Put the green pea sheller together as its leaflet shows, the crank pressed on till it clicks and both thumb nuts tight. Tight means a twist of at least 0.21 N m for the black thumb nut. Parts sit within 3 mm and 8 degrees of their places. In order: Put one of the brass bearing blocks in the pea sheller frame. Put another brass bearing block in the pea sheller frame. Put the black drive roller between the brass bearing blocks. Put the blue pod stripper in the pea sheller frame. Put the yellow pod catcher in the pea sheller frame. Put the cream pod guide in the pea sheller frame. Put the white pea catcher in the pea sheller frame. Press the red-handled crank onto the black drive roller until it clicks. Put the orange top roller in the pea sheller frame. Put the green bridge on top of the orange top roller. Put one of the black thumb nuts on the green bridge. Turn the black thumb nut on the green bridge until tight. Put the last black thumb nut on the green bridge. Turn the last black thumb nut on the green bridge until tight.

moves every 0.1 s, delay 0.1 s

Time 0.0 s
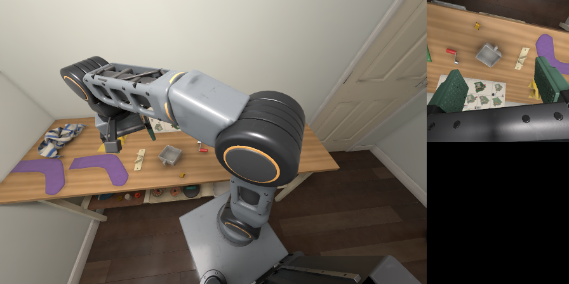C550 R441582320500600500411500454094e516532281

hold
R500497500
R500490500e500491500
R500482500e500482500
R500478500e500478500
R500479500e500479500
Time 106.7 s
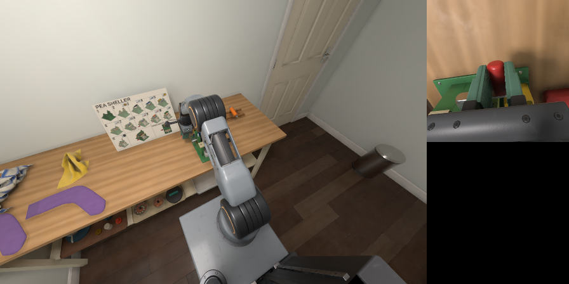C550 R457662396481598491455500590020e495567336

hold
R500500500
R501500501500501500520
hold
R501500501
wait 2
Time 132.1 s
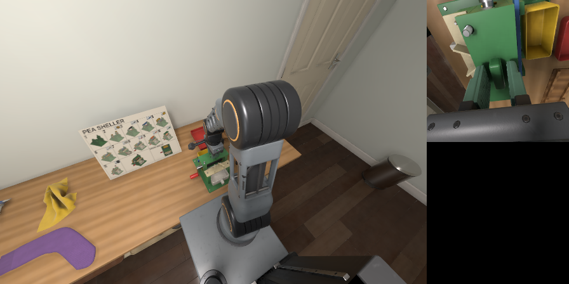C550 R501644350500600500454500589026e518534294

R518485514500484500500
R528490521500475500500
R536495526500468499500
R540497527500465499500
R540507523500466499500
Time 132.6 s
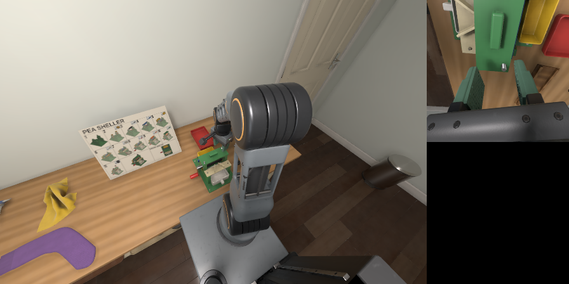C550 R513637359500600500426500567044e521534294

R538520517500469500500
R531534507500475500500
R524544498501482499500
R520551492501486499500
R517552490500489499500
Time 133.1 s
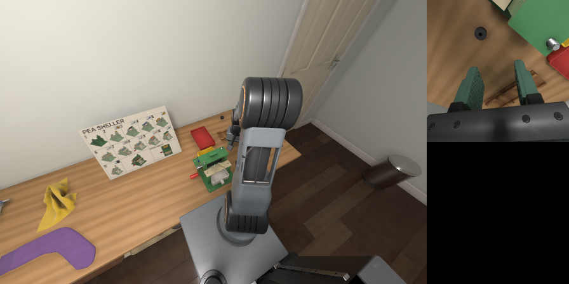C550 R531650365500600500402500522044e526538308

R514548490500491499500
R512542491500493500500
R509530493500495500500
R505517496500497500500
R502508497
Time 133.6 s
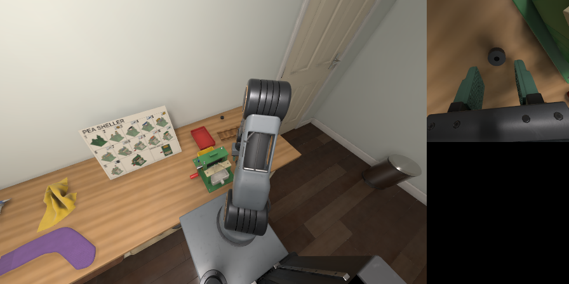C550 R538673361500600499400500506044e531548324

hold
hold
hold
R499504500
R499508500
R498514500501500500500
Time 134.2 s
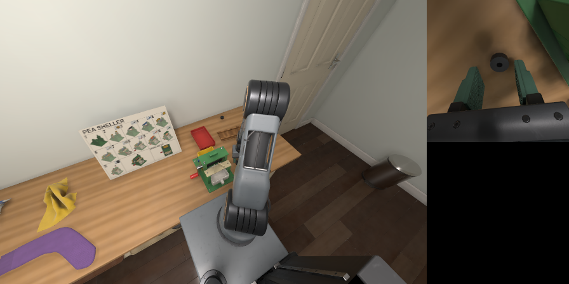C550 R538676360500600500400500505044e532549326

R499517500
R499515500
R500511500
hold
hold
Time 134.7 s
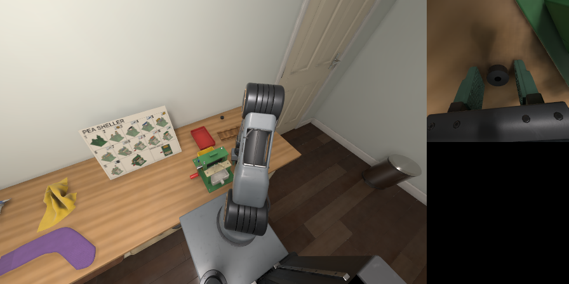C550 R538683360500600500400500505044e532554331

R500500500
R500500500500500499460
R500500500500500499460
R500500500500500500460
hold
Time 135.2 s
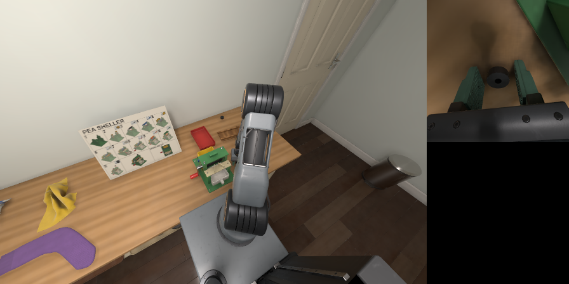C550 R538683360501600500400501505044e532554331

hold
R500500500500500500462
hold
hold
hold
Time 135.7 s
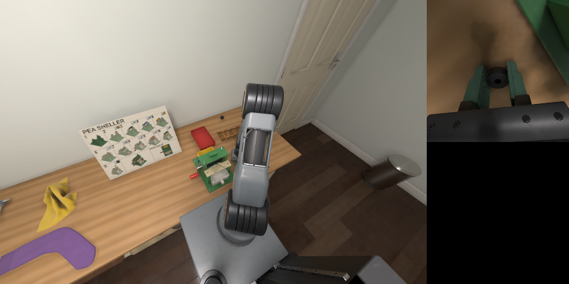C550 R538683360500600500400500505026e532554331

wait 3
R500494500
R499486500500499500500
R498479502500493500500
R496474504500485500500
R492472507500476500500
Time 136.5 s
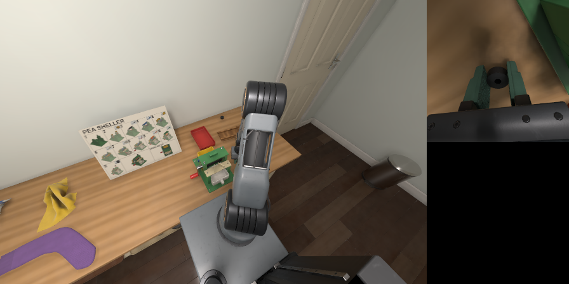C550 R537677361500600501400500498026e531551328

R489472510500467500500
R489473512500463500500
R489473512499463500500
R488472511500463500500
R488473510500463500500
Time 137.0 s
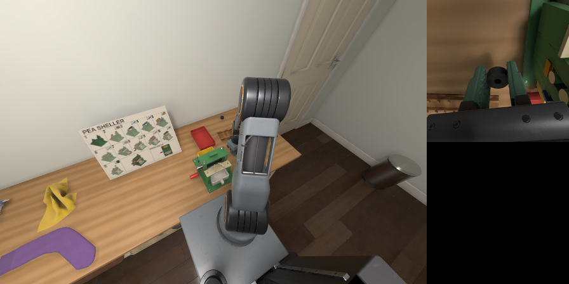C550 R532662366500600500421500439026e527543318

R489474509500462500500
R489477508500463500500
R488479505500463500500
R488481501500462500500
R488484497500462500500
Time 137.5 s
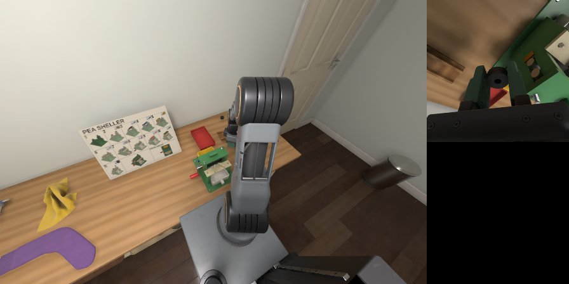C550 R526649370500600500479500402026e524539311

R488486495500462500500
R488489493500463500500
R488490492500463500500
R488490491500462500500
R487491490500463500500
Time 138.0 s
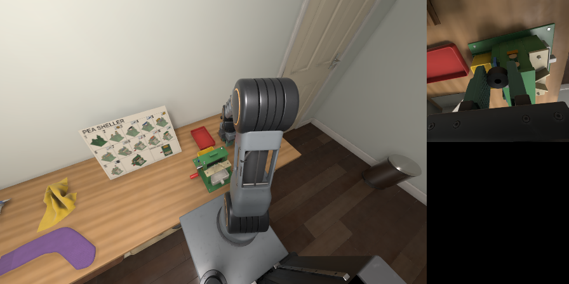C550 R519642367500600501548501412026e522536304

R488491490500463500500
R488492491500464500500
R491496493500471500500
R493501494499479500500
R496507497500489500500
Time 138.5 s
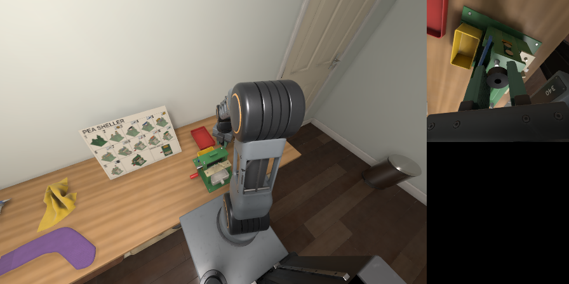C550 R513639362500600500590500456026e521534298

R499511499
R500508500500500500500
hold
hold
hold
R500503500
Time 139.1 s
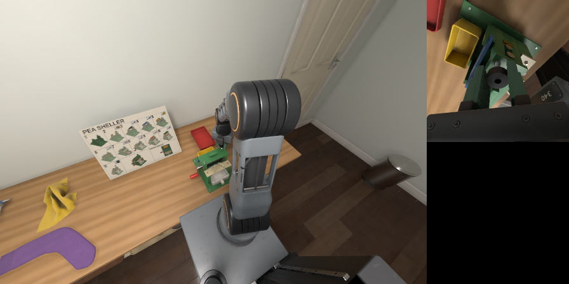C550 R512642361500600500592500461026e520535300

R499507501
R499509501
R500508500
R500505500
hold
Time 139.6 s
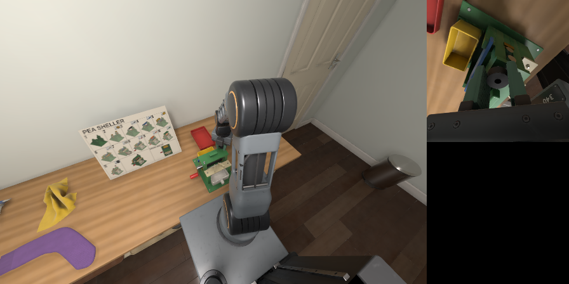C550 R512645361500600500592500461026e520536302

hold
R500502500499522500500
R500502500499544500500
R500502500500552500500
R500502500500554500500
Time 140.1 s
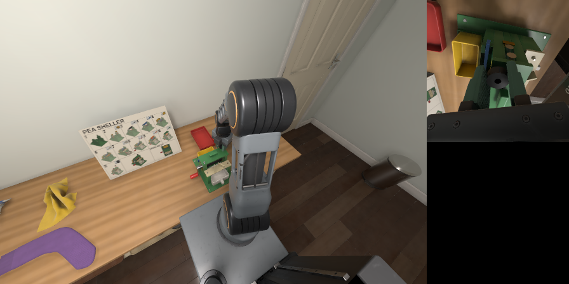C550 R512645362500600500569500428026e520536302

R500502500500554500500
R500502500500554500500
R500502500500554500500
R500502500500553500500
R500502500500553500500
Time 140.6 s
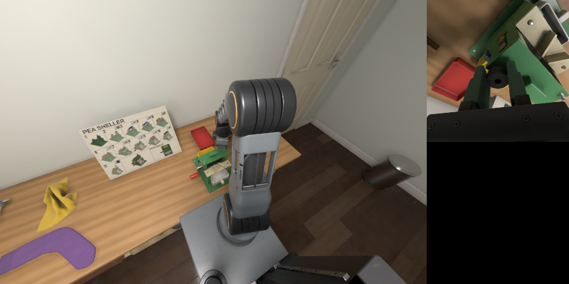C550 R512645362500600500478500403026e520536302

R500502500500553500500
R500502500500554500500
R500501500500554500500
R500501500500554500500
R500501500500554500500
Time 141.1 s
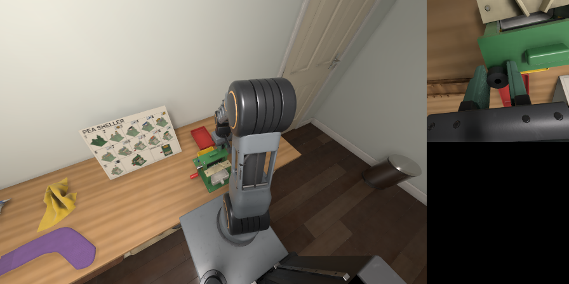C550 R512645362500600500407500464026e520536302

R500501500500553500500
R500501500500553500500
R500501500500554500500
R500501500500554500500
R500501500500553500500
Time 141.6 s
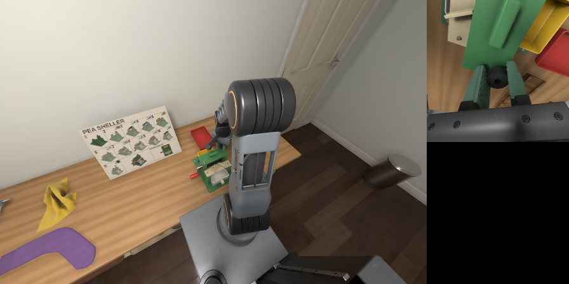C550 R512645362501600500419501558026e520536302

R500501500500553500500
R500501500500554500500
R500501500500554500500
R500501500500554500500
R500501500500554500500
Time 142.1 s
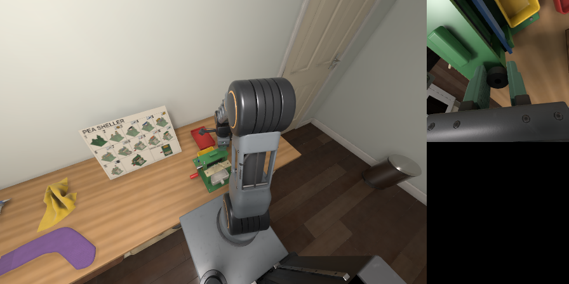C550 R512645362500600499504501600026e520536302

R500501500500554500500
R500501500500554500500
R500501500500554500500
R500501500500550500500
R500501500500532500500
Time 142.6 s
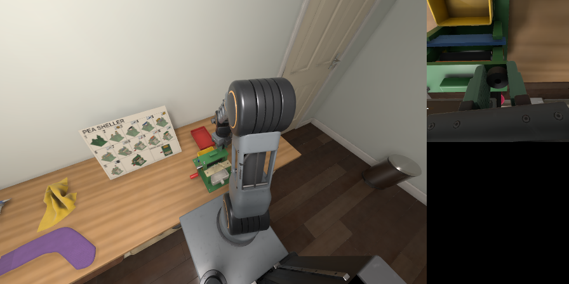C550 R512645362500600499585500552026e520536302

hold
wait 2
R500501500500500500510
R500501500500500500509
hold
hold
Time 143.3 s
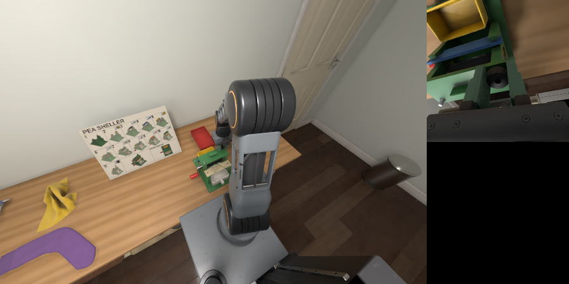C550 R512645362500600499593500535026e520536302

hold
hold
R500500500500489500500
R500500500500468500500
R500500500500453500500
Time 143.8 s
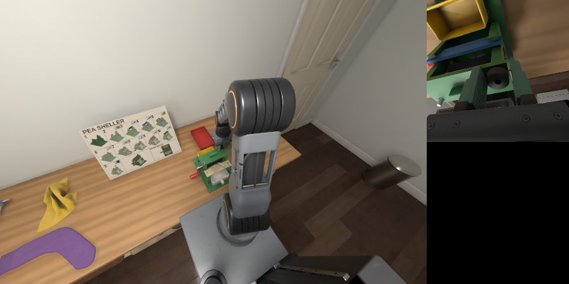C550 R512646361500600499591500541035e520536303

R500499500500448500500
R500500500500449500500
R500500500500448500500
R500500500500448500500
R500500500500447500500
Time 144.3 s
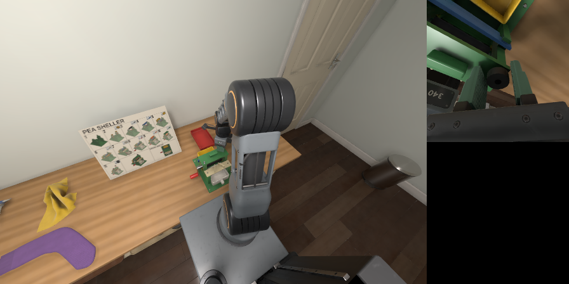C550 R512646361500600499522500597035e520536303

R500500500500448500500
R500500500500449500500
R500500500500448500500
R500500500500448500500
R500500500500448500500
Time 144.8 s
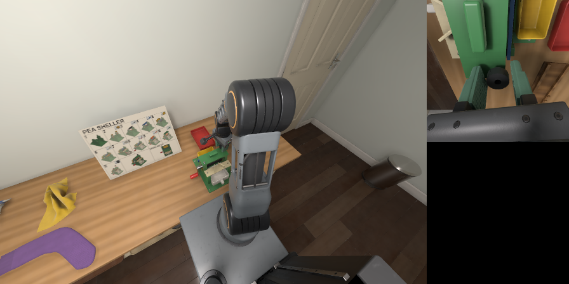C550 R512646361500600500432500573035e520536302

R500500500500448500500
R500500500500448500500
R500500501500448500500
R500500501500447500500
R500500500500448500500
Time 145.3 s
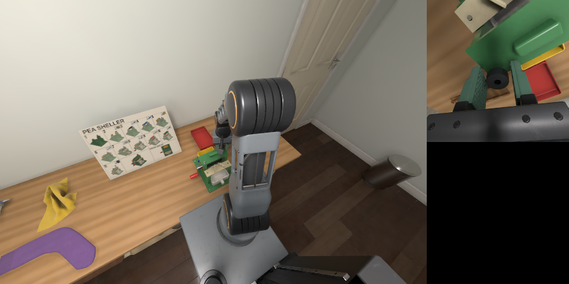C550 R512646362500600500401500485035e520536302

R500500500500448500500
R500500500500448500500
R500500500500448500500
R500500500500448500500
R500500500500448499500
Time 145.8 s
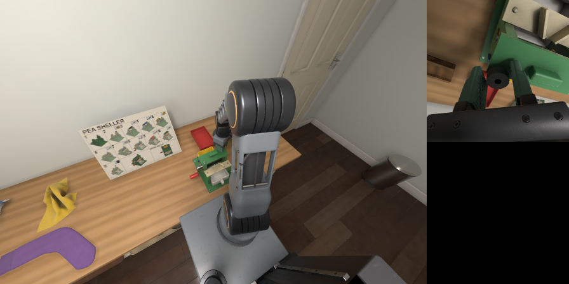C550 R512646362500600500457500410035e520536302

R500500500500448499500
R500500500500448500500
R500500500500448500500
R500500500500449500500
R500500500500448500500
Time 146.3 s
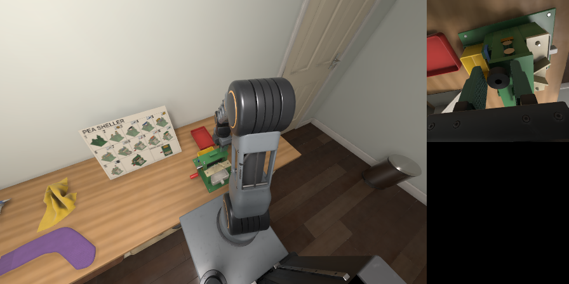C550 R512646362500600500550500413035e520536303

R500500500500448500500
R500500500500448500500
R500500500500459500500
R500500500500481500500
R501500500500495500500
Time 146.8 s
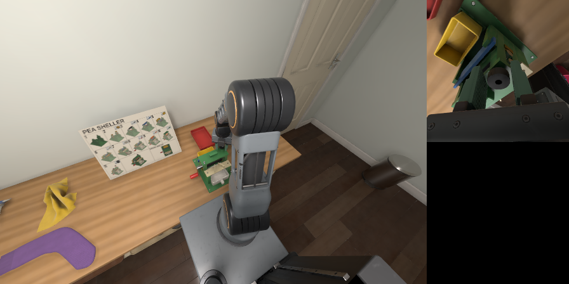C550 R512646362500600500599500486035e520536303

hold
R500499500500500500465
hold
hold
hold
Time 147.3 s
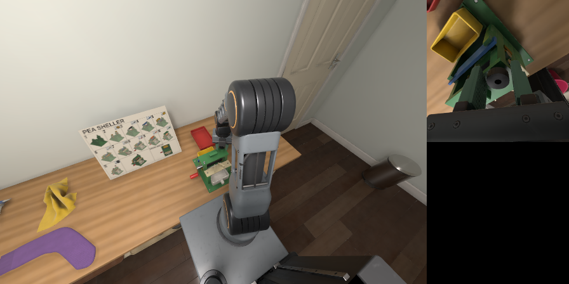C550 R512645362500600500600500491035e520536302

hold
hold
hold
hold
R500500500500512500500
R500500500500533500500
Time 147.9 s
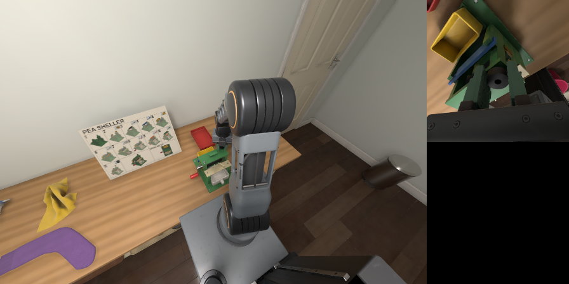C550 R512645362500600500600500491027e520536302

R500500500500547500500
R500500500500551500500
R500500500500552500500
R499500500500552500500
R499500500500552500500
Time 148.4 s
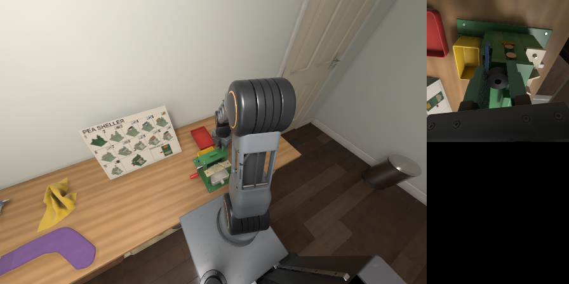C550 R512645362500600500563500422027e520536302

R499500500500552500500
R499500500500552500500
R499500500500552500500
R499500500500552500500
R499500500500552500500
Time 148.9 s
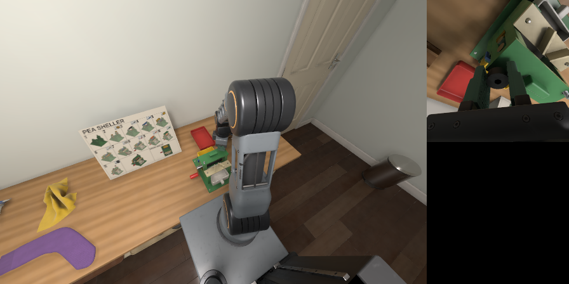C550 R512645361500600500471500404027e520536302

R499500501500552500500
R499500501500552500500
R500500501500552500500
R500500501500553500500
R500500501500552500500
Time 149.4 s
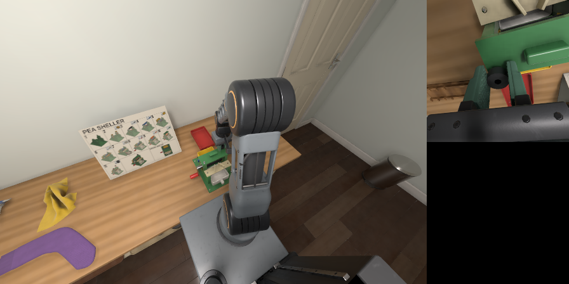C550 R512646361500600499405500470027e520536303

R500500501500552499500
R500500501500552499500
R500500501500552500500
R500500501500552499500
R500500501500552499500
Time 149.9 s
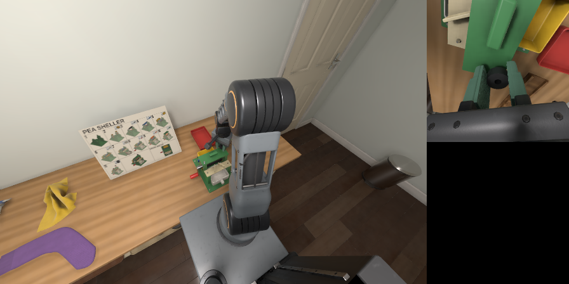C550 R512646361500600500422500562027e520536303

R500500501500553500500
R500500500500552500500
R500500500500551499500
R500500500500552500500
R500500500500553500500
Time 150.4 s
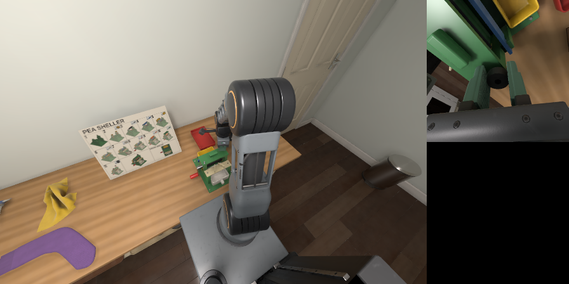C550 R512646361500600500506500600027e520536302

R500499500500552500500
R500499500500552500500
R500499500500552500500
R500499500500540500500
R500499500500520500500
